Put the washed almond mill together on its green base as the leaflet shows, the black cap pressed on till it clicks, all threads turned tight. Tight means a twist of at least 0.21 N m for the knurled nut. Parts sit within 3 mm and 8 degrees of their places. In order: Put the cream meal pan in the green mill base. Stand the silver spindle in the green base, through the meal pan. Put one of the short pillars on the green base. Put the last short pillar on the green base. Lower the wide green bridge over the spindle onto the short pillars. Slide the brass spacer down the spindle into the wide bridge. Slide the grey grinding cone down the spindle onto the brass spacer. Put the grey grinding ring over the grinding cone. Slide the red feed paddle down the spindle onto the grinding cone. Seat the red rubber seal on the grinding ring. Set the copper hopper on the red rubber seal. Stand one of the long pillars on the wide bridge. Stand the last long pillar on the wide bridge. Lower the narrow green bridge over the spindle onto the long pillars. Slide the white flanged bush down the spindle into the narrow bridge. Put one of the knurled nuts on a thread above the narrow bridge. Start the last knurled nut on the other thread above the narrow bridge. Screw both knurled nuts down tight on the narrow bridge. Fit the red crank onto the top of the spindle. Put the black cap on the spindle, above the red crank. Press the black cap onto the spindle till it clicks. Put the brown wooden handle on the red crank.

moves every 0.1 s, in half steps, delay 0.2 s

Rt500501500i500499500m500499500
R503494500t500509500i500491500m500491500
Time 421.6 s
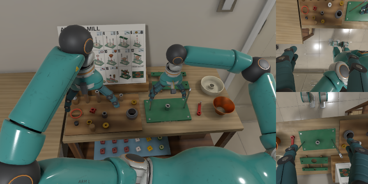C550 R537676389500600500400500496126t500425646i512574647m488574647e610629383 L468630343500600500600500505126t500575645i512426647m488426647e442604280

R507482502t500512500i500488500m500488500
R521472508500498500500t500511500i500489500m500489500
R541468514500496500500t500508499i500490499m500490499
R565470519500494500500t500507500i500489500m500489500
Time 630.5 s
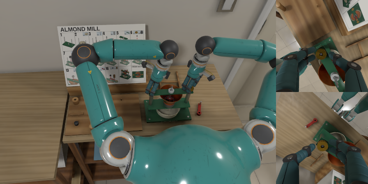C550 R566678405500600499435500424035t500474646i512525646m488526647e639626395 L521678400483599502536504593035t500526646i512475647m488475646e458618384

R499500499500390500500 L496500501500392500500
R500500500501390501500e497514506 L497500500501392499500
R500500500501390501500 L496500501501392499500
R497500500500394500500 L494500500500396500500
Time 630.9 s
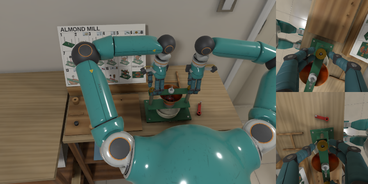C550 R565678405500600499512499401035t500474646i512525646m488526647e638630397 L521678401487599489456504590035t500526646i512475647m488475646e458615383

R496502498500412500500e493512507 L496500498500414500500
R499500499500438500500 L499500499501438499500e488486484
R501500499500466500500 L500500500501466499500
hold
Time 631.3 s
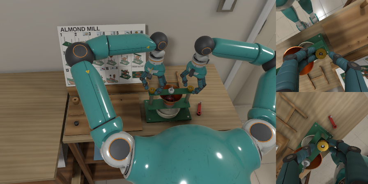C550 R565678405500600500577500436035t500474646i512525646m488526647e638634399 L520678401498599483407504536035t500526646i512475647m488475646e454613380

hold
hold
Rt500505500i500497500m500496500 Lt500495500i500504500m500503501
Ri500496500m500495500 Li500505500m500504501
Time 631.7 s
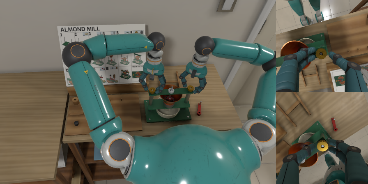C550 R565678405500600499586500448035t500474646i512525646m488526647e638634399 L520678401501599483402504521035t500526646i512475647m488475646e453612378

Rt500506500m500495500 Lt500494500i500505500m500504500
Rt500506500i500496500m500495500 Lt500494500i500505500m500506500
Rt500505500i500496500m500495500 Lt500494500i500501500m500506500
Rt500501500i500496500m500495500 Lt500499500
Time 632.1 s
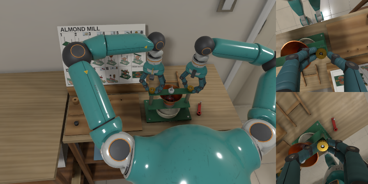C550 R565678405500600499586500448026t500479646i512522646m488521647e638634399 L520678401501599483402504522026t500521646i512478647m488478647e453612378

Rt500502499i500501500m500499500
Rt500508497i500496499m500496498 Lt500493497i500506498m500504498
Rt500514495i500492498m500492497 Lt500488495i500510497m500507497
Rt500515494i500490497m500491496 Lt500489496i500509497
R500500500500504500500t500511496i500493498m500492498 L500500500500504500500t500488496i500510497m500508497
R500498500500522500500 L501500499499522501500t500489496
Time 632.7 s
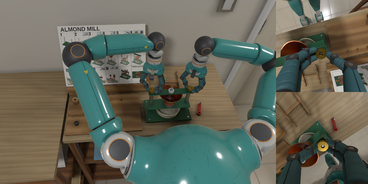C550 R565678405500600499586500448020t500482645i512520646m488519646e638634399 L520678401501599483403504522021t500518645i512479647m488482647e453612378

R501498501500546500500t500511496m500492498 L503500500499546501500
R503500500500576500500i500493498m500492497 L503500500500576500500
R503500500500600500500m500491497e503482492 L503500500500598500500t500488496
R503500500500608500500t500512496i500492498 L504500499499606501500
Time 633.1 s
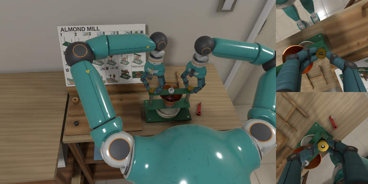C550 R565678405500600499570500429020t500482645i512520646m488519647e638633399 L520678401496599483411504545020t500518645i512479646m488482646e454613380

R503498500500610500500t500513495i500491497m500490497 L504500499499608501500e517506512
R501498499500610500500t500514495 L503500497500610500500i500511497m500509497
R501500499500610500500t500515494i500490496m500489496e505480490 L503500497500610500500
R501500499500608500500 L500500497499608501500t500487495
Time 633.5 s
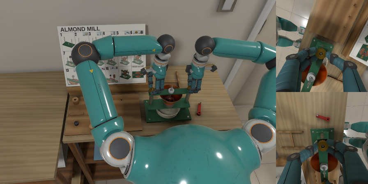C550 R565678405500600500497500400020t500482645i512519646m488518646e639630397 L521678401486599491470504595020t500518645i512479647m488482646e458615383

R501498499500610500500 L500500497499610501500m500510497
R501500499500610500500e502478490 L500500497500608500500e486512500
R500500497500612500500 L500500497500610500500t500485494i500513496m500511496
R500498497500612500500 L497500497499610501500
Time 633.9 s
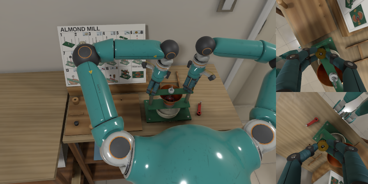C550 R566678405500600500425500433019t500482645i512519646m488518646e639626395 L522678400484599504549504587020t500517645i512479647m488482646e458618385

R500500497500610500500e500482492 L496500498499608501500e470518495
R500500497500610500500 L496500498500608500500
R499498499500610500500 L496500498499608499500
R499498499500612500500e498478489 L496502501497610500500e464526490
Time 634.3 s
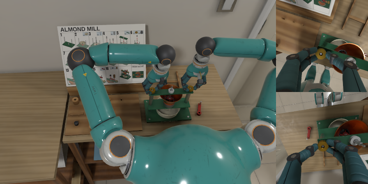C550 R566678404500600501401500510019t500482645i512519646m488518646e639622393 L522678400492599515597504524019t500517645i512480647m488482646e453622384

R499500499501610501500 L496502501499608501500
R499500499501612501500 L496500501500610500500
R497500500499610501500e495480491 L494502503500610500500
R497498500499610501500 L496502504499610501500
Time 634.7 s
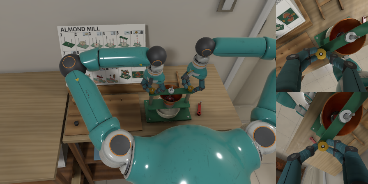C550 R566678404500600501440499580019t500483645i512519646m488518646e639618391 L521678399505599516584504445019t500517645i512480647m488482646e445627382

R497500500500610500500 L496502504497610500500e483526497
R499500501500610500500 L497502506497610500500
R499498501500610500500e495478489 L497502506500608500500
R499500501500610500500 L498502504499608501500
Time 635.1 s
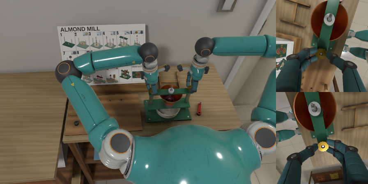C550 R565678404501600500518500598019t500483645i512519646m488518646e638614390 L520678399515599507517504401019t500518645i512480647m488483646e440634381

R499500501500608500500 L500502506497606500500
R500498503500588500500e495480489 L501502504497588500500
R501500501500564500500 L500502503500564500500
R500500500501534499500 L501502501500534500500
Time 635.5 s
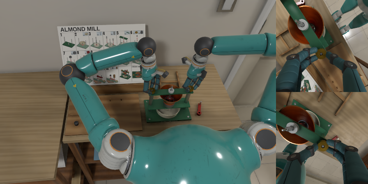C550 R565678404500600500583500556019t500483645i512519646m488518646e637610388 L520678400516599494442504418019t500518645i512480647m488483646e441640384

hold
hold
Rt500511496i500492498m500492497 Lt500488496i500509497m500508498
R501498501t500504499i500497499m500497499 L500500500t500496499i500503499m500503499
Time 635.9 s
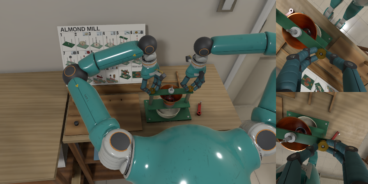C550 R565678404501600500593499537019t500483645i512519646m488518646e636607386 L520678400514599491426504433019t500517645i512480647m488483646e443642385

Rt500499500i500501500m500501500 Lt500501500i500499500m500499500
Rt500498500i500502500m500502500 Lt500502500i500498500m500498500
Rt500497500i500503500m500503500 Lt500503500i500497500m500497500
Rt500497500i500504500m500504500 Lt500504500i500496500m500496500
Rt500493499i500506500m500505500 Lt500507500i500495500m500493500
Rt500495499i500503500 Li500498500m500495500
Rt500496500 Lm500497500
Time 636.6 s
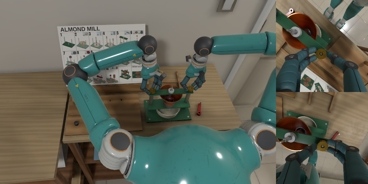C550 R565678404501600500593499537026t500479646i512522646m488521646e636607386 L520678400514599491426504433026t500521646i512477647m488479646e443642385

Rt500499500
R500500500500496500500 L500500500500496500500
R500500497500478500500 L500500500500478500500e493486493
R501502499500454500500 L501500499500454500500
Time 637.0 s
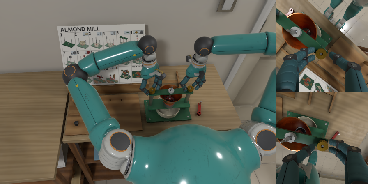C550 R565678404501600500593499537035t500473645i512526646m488525647e636607386 L520678400514599491426504432036t500527646i512474647m488475646e443642385

R501502499500424500500 L502500496500424500500
R501500499499402501500 L503502497501402499500
R501500499500392500500e507518507 L501500499503392500500
R503500500500390500500 L503498497500390500500e495470489
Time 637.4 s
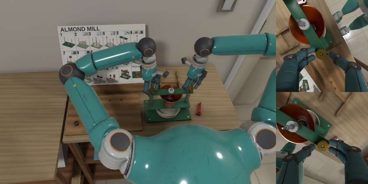C550 R565678404501600500569499572035t500473645i512526646m488525647e637610388 L520679399516599497461504408036t500527646i512474647m488475646e441639383

R501500499500390500500 L503498497500390500500
R501500501500388500500 L504500499501390499500
R501500501500388500500e504520510 L504500499501390499500e520470501
R501500501500390500500 L503500500501390499500
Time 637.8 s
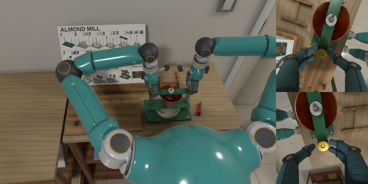C550 R565678404500600501493499600035t500473645i512526646m488525647e638614389 L521678399513599510541504409036t500527646i512474647m488475646e440634381

R501500501500390500500 L503498500501390499500
R501500501499390499500e501516507 L504500502500390500500e535468511
R501500501500390500500 L503500503500390500500
R501500501500390500500 L503500503501390499500
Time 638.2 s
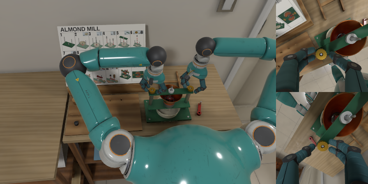C550 R566678404500600500422500563035t500473645i512526646m488525647e640619392 L521678399502599517594504467036t500527646i512474647m488475646e445628382

R501500501501390499500e500516508 L503500503501392499500e535474505
R499500501501390499500 L503500503500390500500
R499500501500390500500e498514507 L500498503500392500500
R500500503500390500500 L498500504501390499500
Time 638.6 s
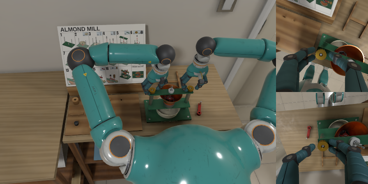C550 R566678404500600501401500485035t500473645i512526646m488525647e640622393 L522679400489599512589504546036t500527646i512474647m488475646e453622384

R499500501500390500500 L500500503501392499500
R499500501500388500500e495516510 L499500501501390499500e511482495
R499500501501390499500 L497500503500392500500
R497500500501392499500 L497498503500392500500
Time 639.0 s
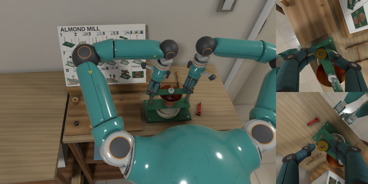C550 R566678405499600500444500417035t500473645i512526646m488525647e640626395 L521679400483599500526504596036t500527646i512474647m488475646e458618385

R497502500499390499500e493516510 L497500503500392500500
R499500501500388500500 L496500501503390500500
R499500499500388500500 L497500500503390500500
R499500499500394500500e496516507 L497500497500396500500e481482480
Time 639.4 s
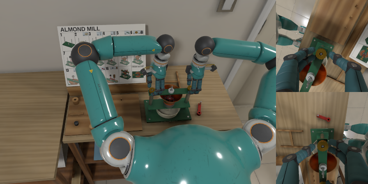C550 R565678405500600500523500403035t500473645i512526646m488525647e639630397 L521679401488599488448504585036t500527646i512474647m488475646e458616383

R499500499500414500500 L497500500500414500500
R499500499500438500500 L497500500500436500500
R499500499500466500500 L499500499500466500500
R500500500500488500500
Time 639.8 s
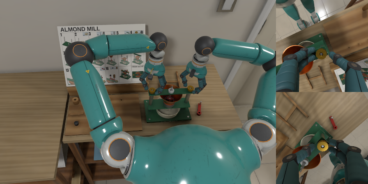C550 R565678405500600500580500440035t500473645i512526646m488525647e638633399 L520679400498599483405504531036t500527646i512474647m488475646e454612379

hold
hold
Rt500504500i500496500m500495500 Lt500494500i500506500m500505500
hold
Rt500504500i500496500 Lt500494500
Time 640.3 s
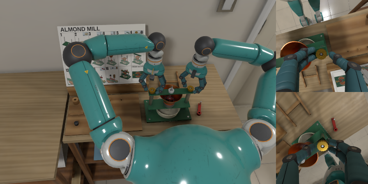C550 R565678405500600500586500449035t500474645i512526646m488525647e638634399 L520678400500599483403504522036t500527646i512474647m488475646e453612379

Rt500504500i500496500m500495500 Lt500494500i500506500m500505500
Rt500504500i500496500m500495500 Lt500494500i500506500m500505500
Rt500504500i500496500m500495500 Lt500499500i500506500m500501500
Rt500501500i500501500m500499500 Lt500495498i500503499m500503499
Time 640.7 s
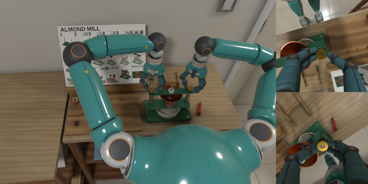C550 R565678405500600500586500449025t500479645i512521646m488520647e638634399 L520678400500599483403504522023t500520646i512481647m488479647e453612379

Rt500505498i500497499m500496498 Lt500490496i500507497m500507498
Rt500511496i500492498m500492497 Lt500485494i500510496m500510497
Rt500515494i500489496m500489496 Lt500488495i500508496m500508497
R500500500500512500500m500489496 L501500501500512500500t500488496i500509497m500509497
R501500501500534500500i500489497m500488496 L501500501500534500500
R501500501500562500500i500489497e504484493 L501500501500560500500
R501500501500588500500 L504500502500586500500
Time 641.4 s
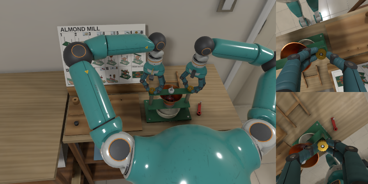C550 R565678405500600500582500443020t500481645i512519646m488517646e638634399 L520679400499599483404504529020t500518645i512482647m488481646e453612379

R501500501500604500500 L504500502500604500500t500488495i500510496m500510497
R501500501500610500500 L504500502500608500500t500487495
R503500500500610500500e505478490 L504500499500610500500i500511496e515508510
R503500500500610500500 L504500499499610501500t500485494i500512496m500512496
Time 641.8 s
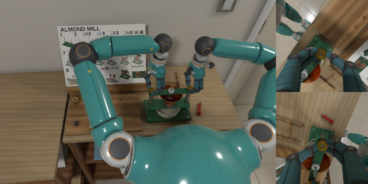C550 R565678405500600500529500404020t500481645i512519646m488517646e638631398 L521679401489599487442504582020t500518646i512482647m488481646e456615382

R503500500500612500500 L504498499499610501500i500513496
R503500500500612500500e505480490 L503500497500610500500
R503500500500610500500 L503500497500608500500t500485494
R503500497500610500500 L501500499499608501500e484510498
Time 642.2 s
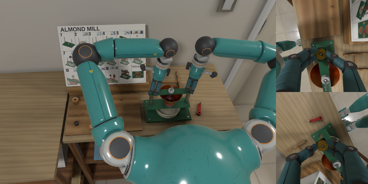C550 R566678405500600500449500414020t500481645i512519646m488517646e639628396 L521679400483599499521504598020t500518645i512482647m488481646e458617384

R501500499501610501500 L500500497499608501500
R501500499500610500500e502480490 L500500497500610500500
R501500499500610500500 L499500499500608500500
R501500499500612500500 L499500499500610500500
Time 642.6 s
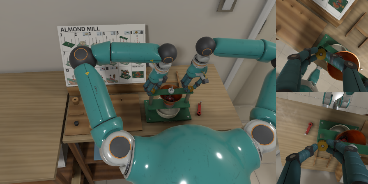C550 R566678405500600501402500479020t500481645i512519646m488517646e640624394 L521679400488599512585504552019t500517645i512482647m488480646e455620384

R500500497500612500500e499480490 L499500499499610501500e462524492
R500500497500610500500 L497500500499608501500
R500500497500610500500 L497500500499610501500
R499500499500610500500e496480490 L496500501500610500500e468526492
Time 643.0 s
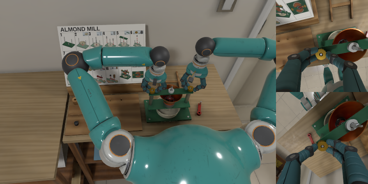C550 R566678404500600501419500558020t500481645i512519646m488517646e639620392 L521679399501599517596504473019t500518645i512482647m488481646e448626383

R499500499500610500500 L496502501500608500500
R499500499500610500500 L497502503499610501500
R499500499499610501500e495478489 L497502503499610501500
R499500499501610501500 L497502503499610501500
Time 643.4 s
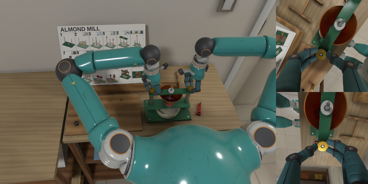C550 R566678404501600501487499599020t500481645i512519646m488517646e638615390 L521679399513598512546504411019t500518645i512482647m488481646e441632381

R497500500500610500500 L497502503499610501500e504526510
R499500501500612500500 L498502504499612501500
R499500501500598500500e493480490 L498500504499598501500
R499500501500576500500 L500500503500576500500
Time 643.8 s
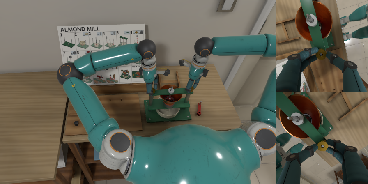C550 R565678404501600500564500577020t500481645i512519646m488517646e637611388 L520679399517599499467504406019t500518645i512483647m488481646e440638382

R500500500500548500500 L500502503500548500500
R500500500501522501500
L500500500500504500500
hold
